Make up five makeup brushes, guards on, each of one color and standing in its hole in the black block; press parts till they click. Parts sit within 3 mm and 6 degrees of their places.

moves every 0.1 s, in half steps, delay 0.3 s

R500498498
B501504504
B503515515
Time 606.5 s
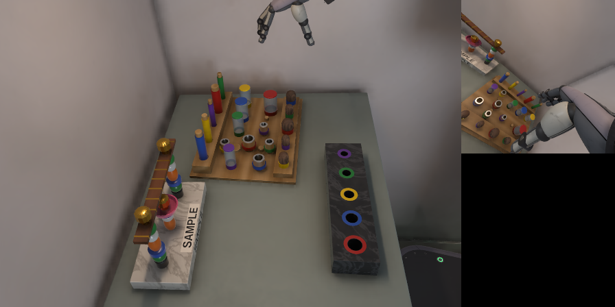C543 R519598438500600499406500535081t513490603i518589604m503590605r489590602e613534442

R499500496 B506530529
B508544542
B510554551
B511559556
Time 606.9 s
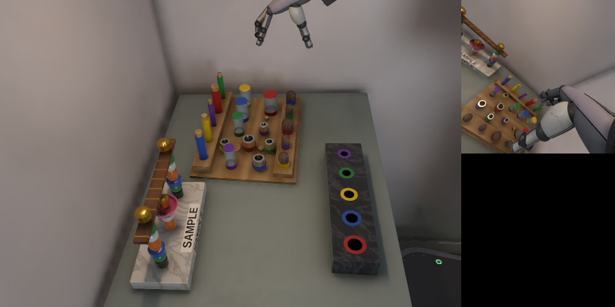C543 R517598432500600499405500532081t513490603i518589604m503590605r489590602e611534439

B510559556
B509554552
B508546545
B507534534
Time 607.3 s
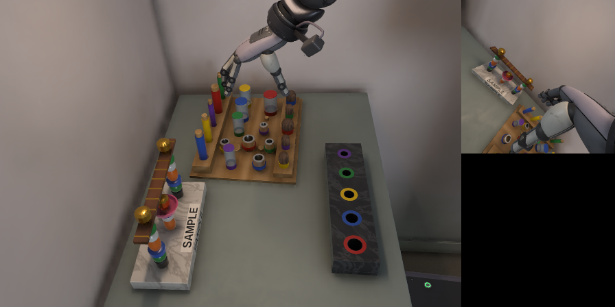C543 R500598390501600500402501518081t513490603i518589604m503590605r489590602e594534415

B504519519
hold
hold
hold
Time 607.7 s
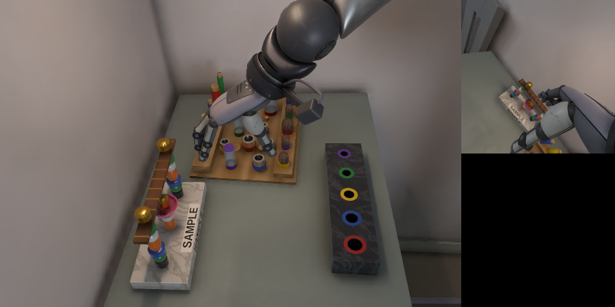C543 R492598355501600500400501506081t513490603i518589604m503590605r489590602e582534390

hold
hold
hold
hold
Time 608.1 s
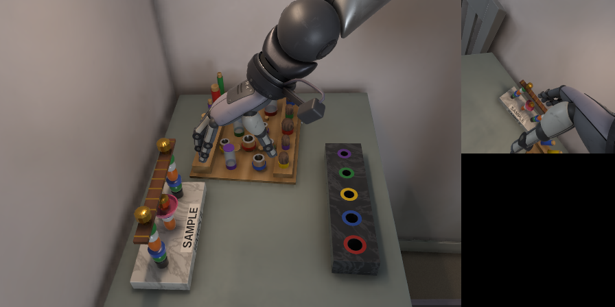C543 R493598357500600499400500506081t513490603i518589604m503590605r489590602e581534388

hold
E493500
E471498
E439496
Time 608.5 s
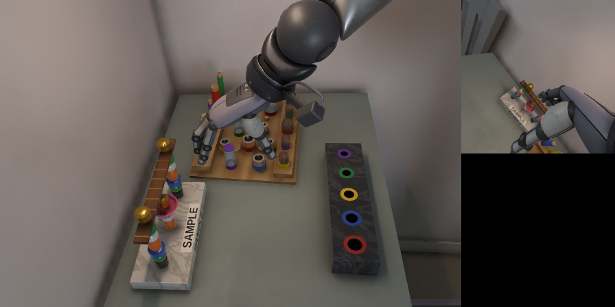C543 R493598356500600500400500506081t513490603i518589604m503590605r489590602e581534388

E407494
E388494
E388494
E407495
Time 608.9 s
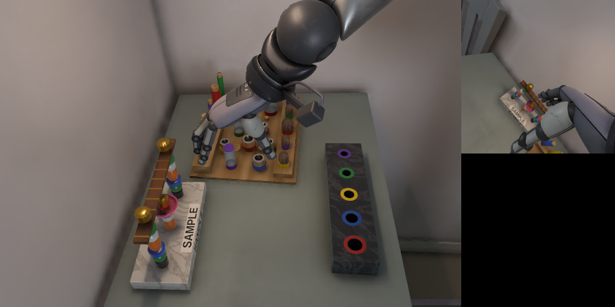C543 R493598356500600500400500506081t513490603i518589604m503590605r489590602e581534388

E441497
hold
hold
hold
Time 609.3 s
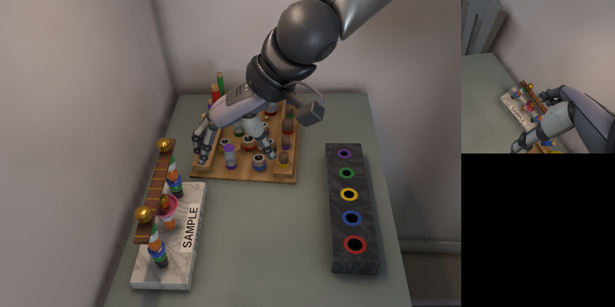C543 R493598356500600499400500506081t513490603i518589604m503590605r489590602e581534388

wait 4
Rr500499500
Ri501500500m501500500r500483501
Ri502500500r501456489
Rm502500500r502447464
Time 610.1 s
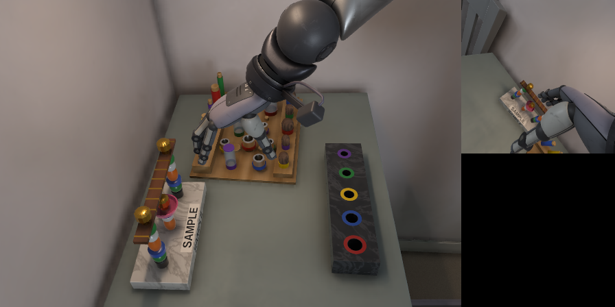C543 R493598356500600500400500506081t513490603i518589604m503590605r489590602e581534388

Rr502465455
Rr501488466
hold
Rr500500495
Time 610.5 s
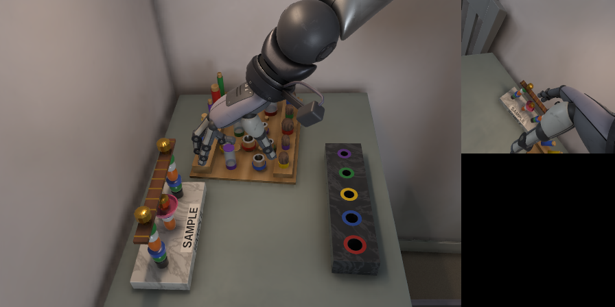C543 R493598356500600499400500506081t513490603i520589604m505590605r491538580e581534388

hold
R502500495500498500500
R501504486501492497500
R499510473502482495500e474514523
R497512461501472493500e456526542
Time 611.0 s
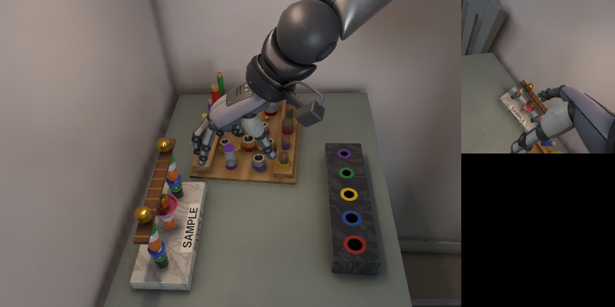C543 R493598356500600500400500506081t513489603i520589604m505590605r491534556e581534388

R492510455501464493500e442538556
R482502458497460495500e434552567
R471492470495458498500e428566577
R457480496491462505500e429580588
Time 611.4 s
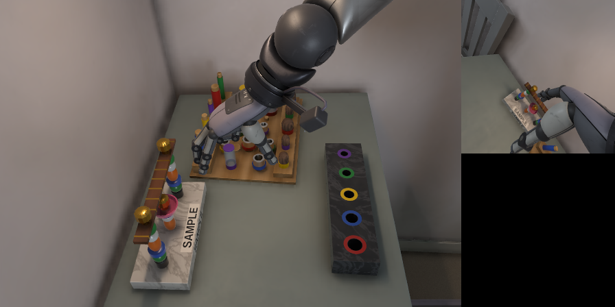C543 R493599353503600500400503498081t513489603i520589604m505590605r491534555e578535390

R441474534491472509500e434594597
R424472579490484512500e441606602
R412480629491498514500e453614602
R408494676493512513500e468618601
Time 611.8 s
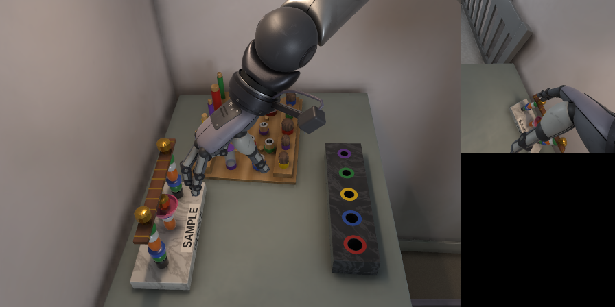C543 R489599347505600499403504475081t513489603i520589604m505590605r491534555e566545402

R417512713498522508500e485616594
R434532737502530504500e500612589
R457546741506534499500e509598577
R480554729507536496500e519584569
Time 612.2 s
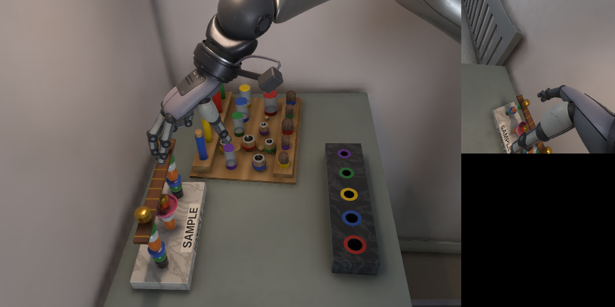C543 R475596364498600494405496470081t513489603i520589604m505590605r491534555e558562418

R497554697508532494500e519566553
R508544655507526492500e518548538
R510532604506518494500e514530526
R509516554e509516516
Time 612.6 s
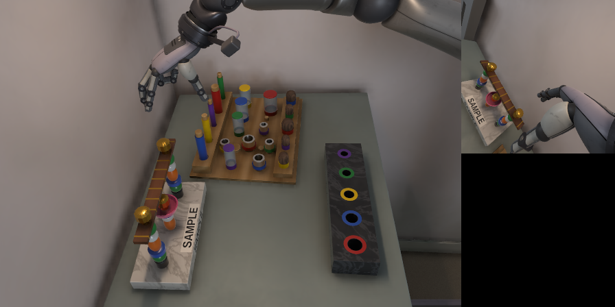C543 R466602402497600496401496487081t513489603i520589604m505590605r491534555e559579431

hold
hold
hold
hold
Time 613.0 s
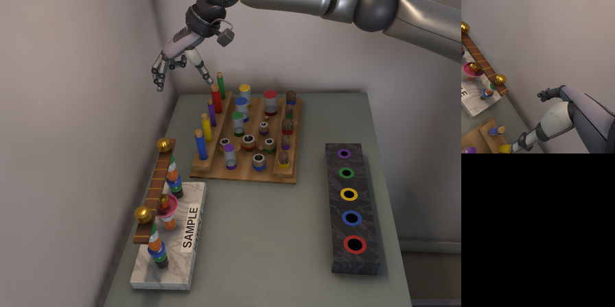C543 R467608423500600500400500499081t513489603i520589604m505590605r491534555e561585437

hold
hold
R503496496
R504494495
hold
R503496496
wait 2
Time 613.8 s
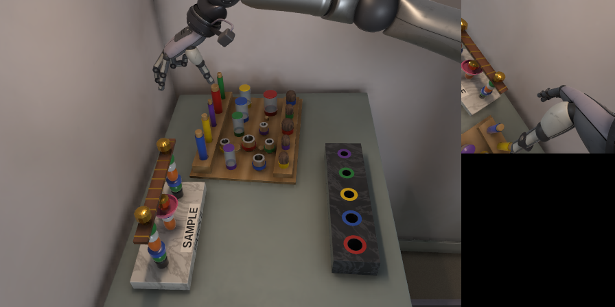C543 R467608424500600500400500499081t513489603i520589604m505590605r491534555e561585437

R502510499
R503524501t500504501i500494501m500496500
R504550503500502500500t500512501i500485501m500488500
R504570503m500488500
R505592502t500513500i500489500m500488500
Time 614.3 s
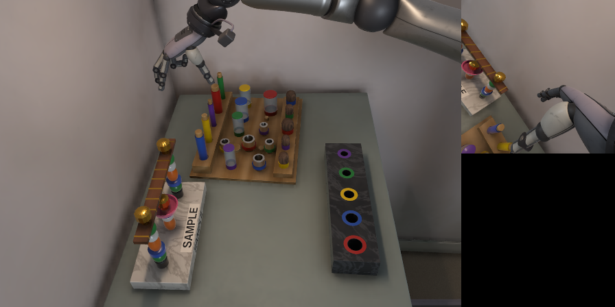C543 R468609424500600500400500499081t513490603i520589604m505590605r491534555e561585437

R505602502499502498500t500511500i500489500m500488500e508544514
R505598502t500513500i500488500m500488500e507546512
R504586500t500511500i500496500m500489500
R503564501t500504500i500495500m500495500
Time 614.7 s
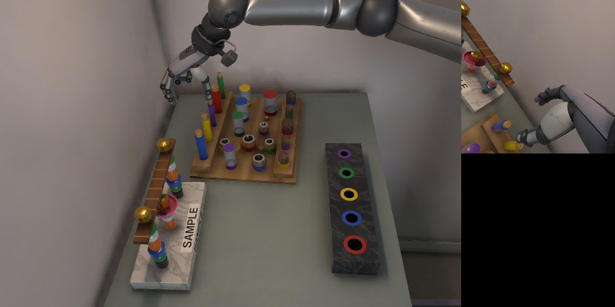C543 R468621424500600500400500500057t513504604i520572605m505575605r491534555e563589439

R504548498t500503500m500496500
Rt500503499m500498499
R501512497t501519496i499491498m500490497r500500498
Rt500505499i500497499m500497499r501500500
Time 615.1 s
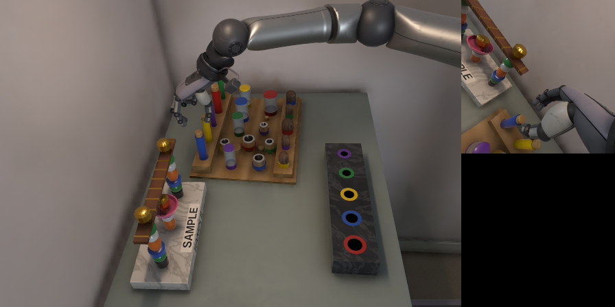C543 R468634425501600500400501501037t513514605i520563606m505564605r491534555e564596441

Rt500497501i501502500m500502501r500500501
Ri501505501r500500501
Rm500503501
R504502498
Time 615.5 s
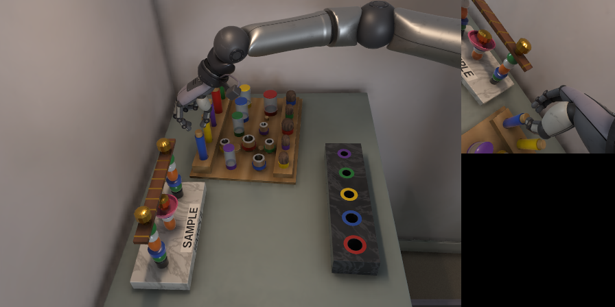C543 R468637425501600500400501501020t513524603i519557604m505558604r492534555e564597441

R504512500503500501500
R504524500
R503534501
R502540499
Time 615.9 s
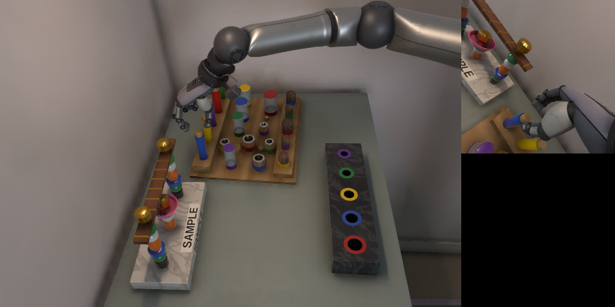C543 R468637425501600500400501501032t513517605i520561605m505562605r492534555e564597441

R502542499
R501536497t500506500i500495500m500495500
R501526497
Rt500506500i500495500m500495500
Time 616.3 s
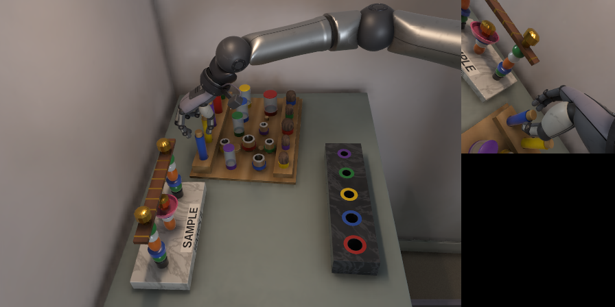C543 R468643425500600501400500501032t513517605i520561605m505562605r492534555e565598441

Rt500505500i500495500m500495500
Rt500504500i500495500m500495500
Rt500504499i500498499m500498499
R502498499t500508498i499497499m500497499r500500498
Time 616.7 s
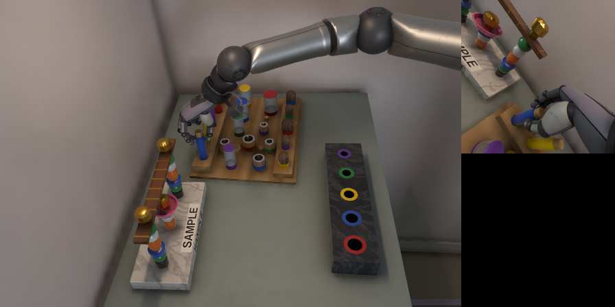C543 R468647425500600501400500501021t513523605i520556605m505556605r492534555e564600441

Rt501512496i499496498m500496498
R504490498t501510497i499495499r500500497
R504474498i499494499m500494498
R506450494500498500500r500500498
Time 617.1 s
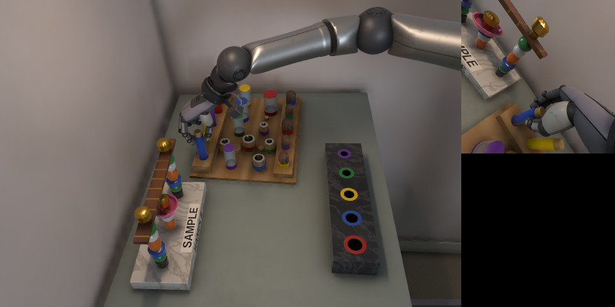C543 R468647425500600501400500501016t513526604i520554605m505554605r492534554e564600441

R511424492500494500500r500500498e509478509
R525404480500488500500t500510497r500500498e517474516
R544392467500482500500
R565396452500474500500r500500498
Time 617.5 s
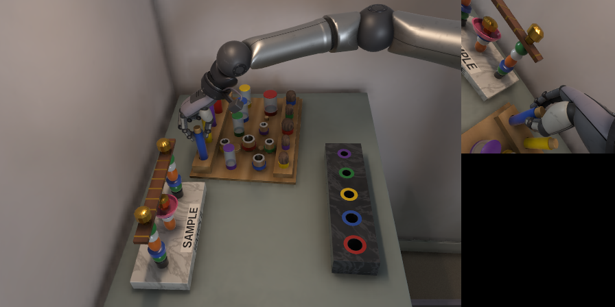C543 R469643425500600501400500500015t513526604i520553605m506554605r492534552e565599442

R583410439500466500500
R598432429500458500500
R608454422500454500500m499495498r500501498e552496538
R612476417500452500500
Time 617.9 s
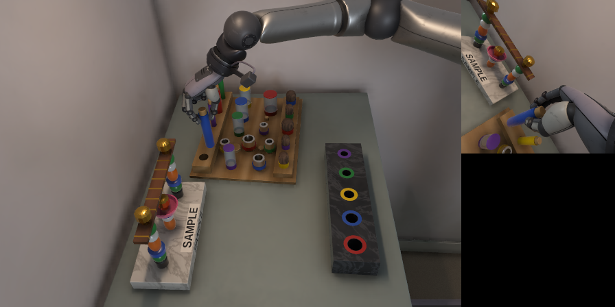C543 R476627420500600501401500490014t513526604i520553605m506554605r492534549e568594445

R614492416499452498500
R614502416499452498500
R614510416499452498500r500501499
R616516415499450498500
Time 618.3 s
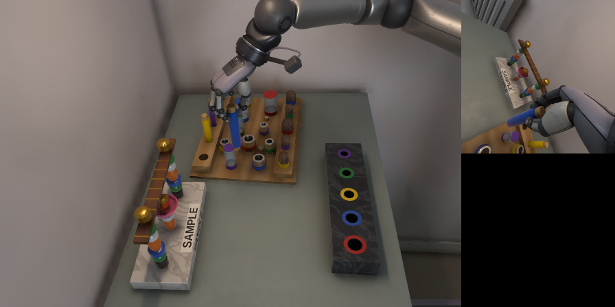C543 R492620408499600501406499466014t513526604i520553605m505554605r492535547e576592451

R616522415499450498500
R615524413499450498500e528512514
R613528414499452498500e518514508
R612530417499452498500
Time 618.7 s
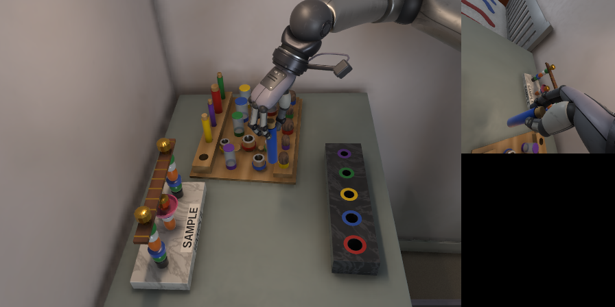C543 R510621395499600501419500442014t513526604i520553605m505554605r492536546e584592455

R609532419499454498500
R597536427499458498500
R583540439499464498500
R561540453499472498500
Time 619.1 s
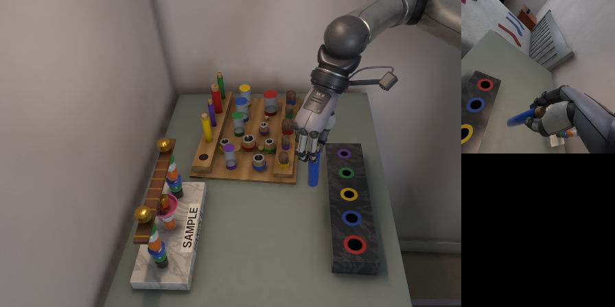C543 R528626381499600500437500422014t513526604i520553605m505554605r492536546e587594457

R542536468500482500500
R524528481500490500500
hold
R504508495
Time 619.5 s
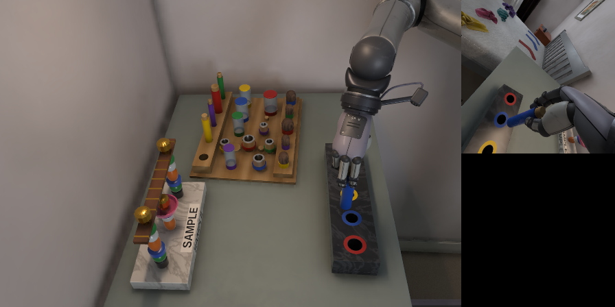C543 R541632372500600500453500412014t513526604i520553605m505554605r492536546e588595457

hold
hold
hold
hold
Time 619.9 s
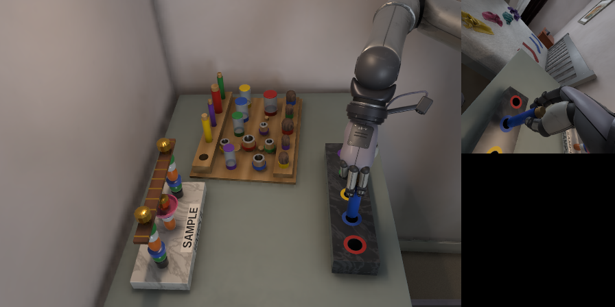C543 R543635370500600500456500410014t513526604i520553605m505554605r492536546e587596457

hold
R499500498
R497500499
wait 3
R502500499
R504502500496500502500
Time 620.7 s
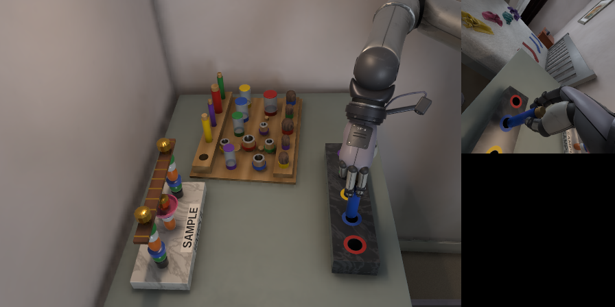C543 R543635371500600500456500410014t513526604i520553605m505554605r492536546e587596457

R508506502492500502500
R508508502492500502500
R505510502
R502512499
R500514500
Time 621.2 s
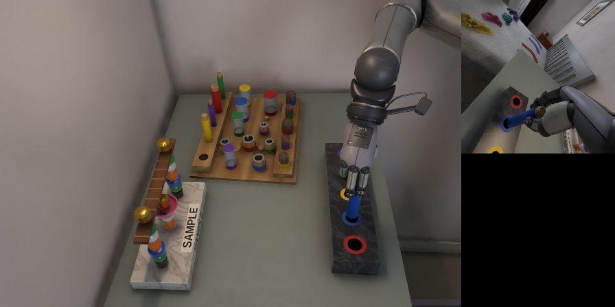C543 R543636371499600498456497410014t513526604i520553605m505554605r492536546e589597457

R499514498
R500514500
R501512497
R501512497
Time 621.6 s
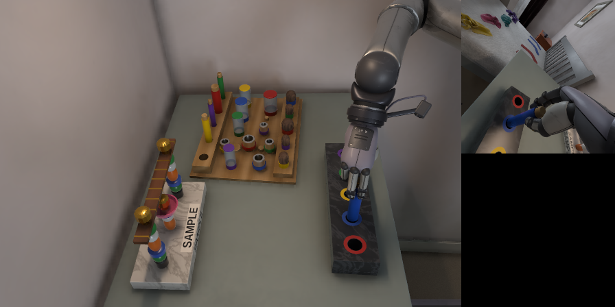C543 R544638371499600496456496410014t513526604i520553605m505554605r492536546e591597458

R501512497
R501514497
R499514498
R499514498
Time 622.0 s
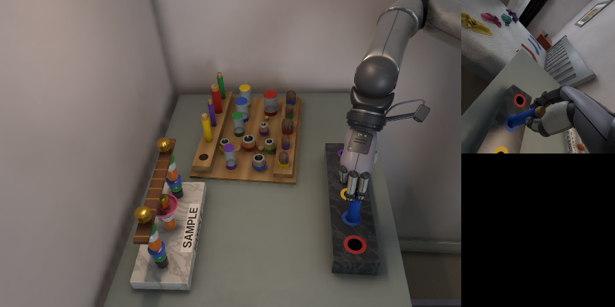C543 R544640371499600496456496410014t513526604i520553605m505554605r492536546e591598458

R499512498
R502512499
R502512499
R502514499t500509497
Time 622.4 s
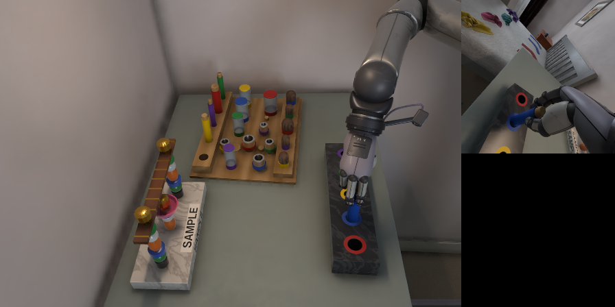C543 R544643371499600496456496410014t513526604i520553605m505554605r492536546e591599458

R501514497
R501514497
hold
R499504498
